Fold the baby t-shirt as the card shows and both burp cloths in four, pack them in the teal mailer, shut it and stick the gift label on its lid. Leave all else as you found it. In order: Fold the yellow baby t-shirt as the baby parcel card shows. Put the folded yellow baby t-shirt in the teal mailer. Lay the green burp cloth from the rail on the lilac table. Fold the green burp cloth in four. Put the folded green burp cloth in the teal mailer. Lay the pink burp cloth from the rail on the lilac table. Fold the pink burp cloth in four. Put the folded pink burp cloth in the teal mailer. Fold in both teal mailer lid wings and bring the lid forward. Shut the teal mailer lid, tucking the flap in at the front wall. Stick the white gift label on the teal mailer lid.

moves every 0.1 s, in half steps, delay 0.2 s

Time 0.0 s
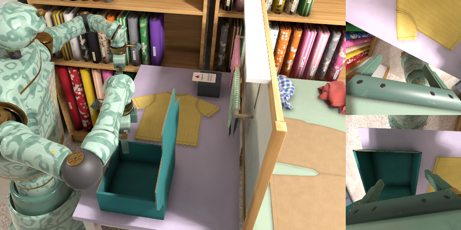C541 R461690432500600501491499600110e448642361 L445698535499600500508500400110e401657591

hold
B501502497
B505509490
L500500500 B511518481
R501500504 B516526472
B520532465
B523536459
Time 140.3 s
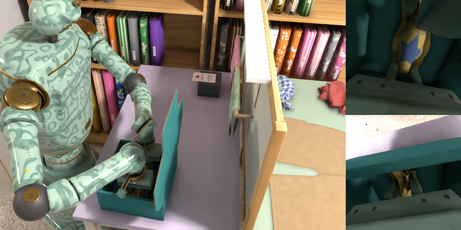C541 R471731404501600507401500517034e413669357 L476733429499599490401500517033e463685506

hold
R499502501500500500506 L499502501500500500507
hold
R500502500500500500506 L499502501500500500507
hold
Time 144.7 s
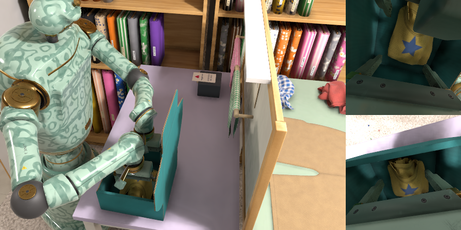C541 R471719404502600507401501517110e413664356 L476719429499599490401501517110e467679505

R494454508501500501500 L494454511
R494454508 L493454513
R493454510 L491454514
R493456510 L490456513
R493458510 L491458514
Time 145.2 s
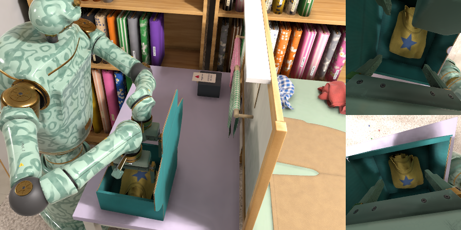C541 R470707406501600507401500517110e414660355 L474707432499599490401501516110e471672507

R493462507 L493462513
R493468507 L493468513
R494472506 L493472510
R494480506 L496480507
R499488504 L496488504e500498500
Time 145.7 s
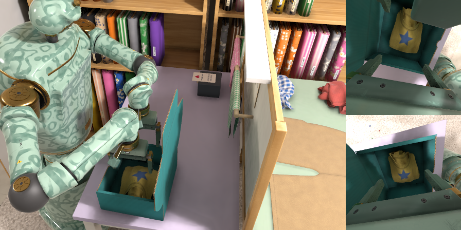C541 R468698408501600507401500517110e415656355 L473698435499599490401501516110e474665510

R499494501 L497494503
hold
L500498500
R499500501
R500500500500500500483 L500500500500502500493
R500504497497500500500 L499504499
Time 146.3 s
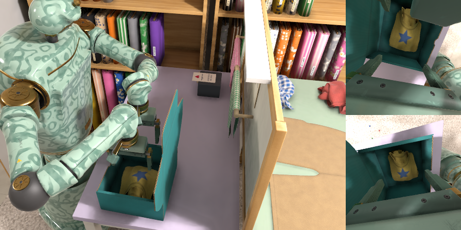C541 R468696408501600507401500517110e416655355 L472696436499599490401501516110e474665510

R500508492494502500470 L499508496499502501494
R500514483493502501500 L500514492
R501522476493502501483 L501522490497502500493
R503528472492502500500 L501528487497502500500
R501532470490504501484 L500532486496504501492
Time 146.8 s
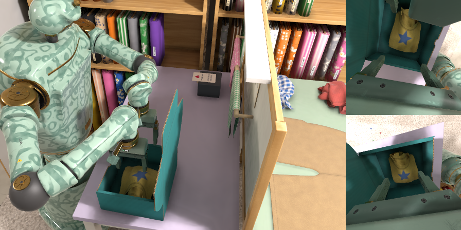C541 R468699406500600503402500517063e415656355 L473699434498599489402500518089e473668509

R501534470490504501500 L500534486
R501536473490502501483 L501536487497502500494
R501534479493502501500 L501534490497502500500
R501534484494502500500 L500532494
R500532492 L500534497
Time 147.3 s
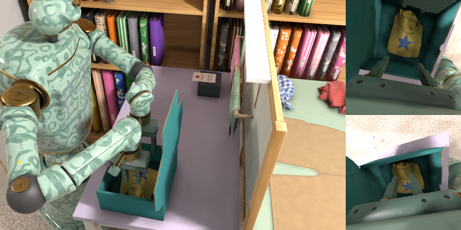C541 R469708398499600495402500520026e414658355 L473708431497599487402500520075e470675507

R499534496497500500500 L499534499
R500536497 L499536499
R500540500 L499536499e486528500
R500540500 L499538499
R499540499 L499538499
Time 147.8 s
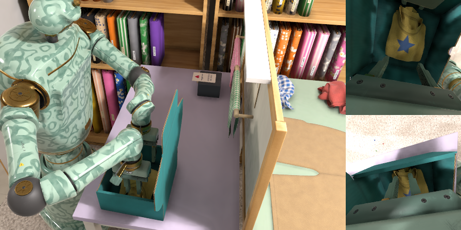C541 R469717396499600493402500521026e413662355 L473717430497599486402500521075e467681507

R499538499 L500538500
R500536500 L500534500
R500532500 L499530501
R497528500 L499526501
R497520500 L500518500
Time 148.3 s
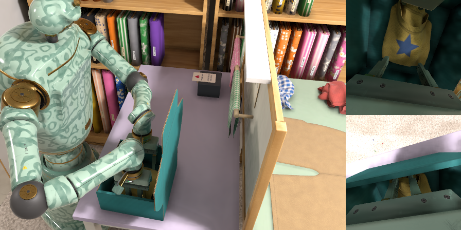C541 R469727396499600493402500521026e413666356 L473726430497599486402500521075e464686508

R500512500 L500512500
hold
hold
hold
hold
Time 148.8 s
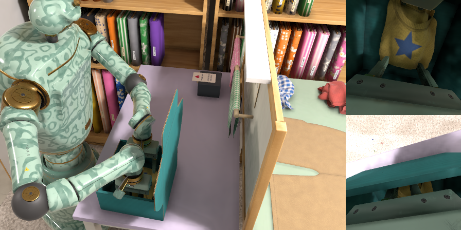C541 R469731396499600493402500521026e413667356 L473730430497599486402500521075e463687508

R499500501 L497500500
R499502501 L499502499
L499504499
L500504500
R500502500 L499504501
hold
L500502500
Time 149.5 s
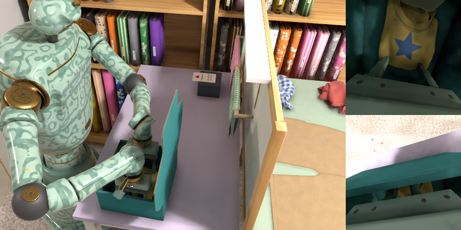C541 R469732396499600493402500521026e413667356 L473731429497599486402500521075e463688508

L500504500
R499502499 L499504499
L499504499
hold
L500504500
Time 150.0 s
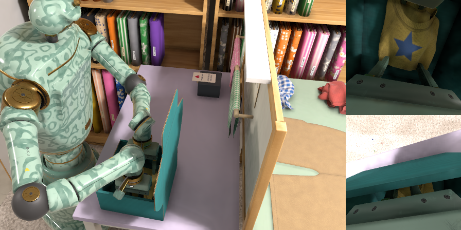C541 R469732396499600493402500521026e413668356 L473732429497599486402500521075e462688508

R499502501
hold
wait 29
L499502501
R500502500
R500502500500500500506 L500502500
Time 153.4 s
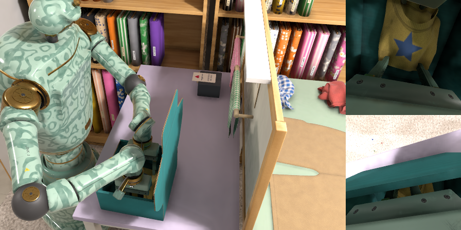C541 R469732396499600493402500521026e413668356 L473733429497599486402500521075e462688508

hold
R499502499500500500506
L499502499
R499500501500500500507
R499502501
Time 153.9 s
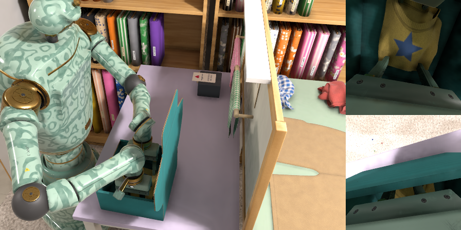C541 R469732396499600493402500521037e413668356 L473733429497599486402500521075e462689507

hold
L499502501
R500500500500500500506 L499502501500500500503
R500502500 L500500500
R500502500500500500507 L500498500500500500503
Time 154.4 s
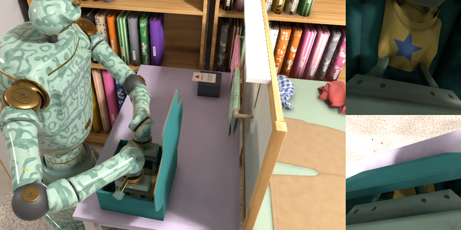C541 R469732396499600493402500521049e413668356 L473733429497599486402500521078e462689508

hold
hold
L500502500
R500502500500500500506 L500502500500500500504
hold
R499502499500500500506 L499502501500500500503
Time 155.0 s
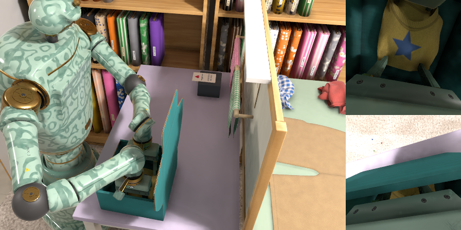C541 R469733396499600493402500521062e413668356 L473733429497599486402500521084e462689507

hold
R499500501499500499507 L500502500500500500504
R499500501 L500502500
R500502500
hold
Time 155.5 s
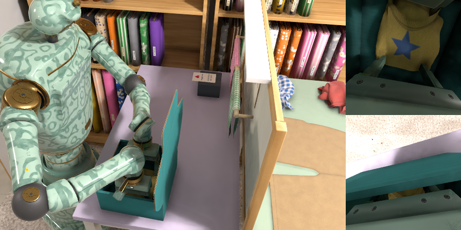C541 R469733396499600493402501521074e413668356 L473733429497599486402500521091e462689508

R500502500
R500502500
R500502500
R500502500
L500504500
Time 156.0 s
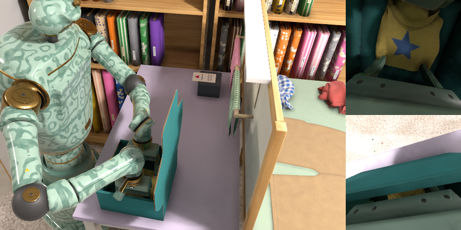C541 R469734396499600493402501521074e412668356 L473733429497599486402500521091e462689508

L500502500
R500502500
L500502500
hold
hold
hold
R499502499
hold
hold
R500502500
hold
hold
hold
hold
L500504500
hold
L500502500
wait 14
L500504500
hold
L500502500
hold
R500504500
hold
R499502499
hold
hold
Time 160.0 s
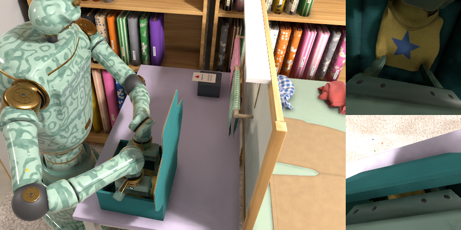C541 R469734396500600493402501521074e412668356 L473733429497599486402500521090e462689507

hold
R500502500501500501506 L500504500500500500504
hold
R500500500499500501506 L500502500500500500506
R500500500499500501500
R500502500500500500506 L500502500500500500504
hold
